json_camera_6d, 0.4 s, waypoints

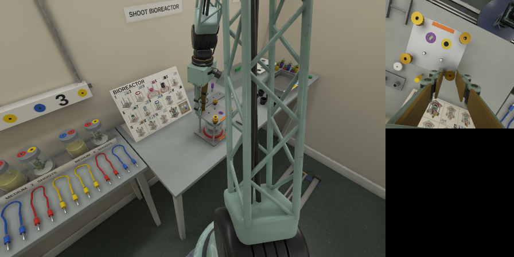R 40 -103 899, 0 72 70, -52 60 -61, 34. Base. Camera 738, 0 -72 -69
{"arm": {"position": [0.040, -0.103, 0.899], "rotation": [0.855, 0.362, -0.371, -0.518, 0.595, -0.614], "gripper": 0.034}, "base": [0.000, 0.000, 0.000]}

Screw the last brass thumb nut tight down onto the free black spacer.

{"arm": {"position": [0.040, -0.103, 0.899], "rotation": [0.995, -0.069, 0.075, 0.102, 0.692, -0.715], "gripper": 0.034}, "base": [0.000, 0.000, 0.000]}
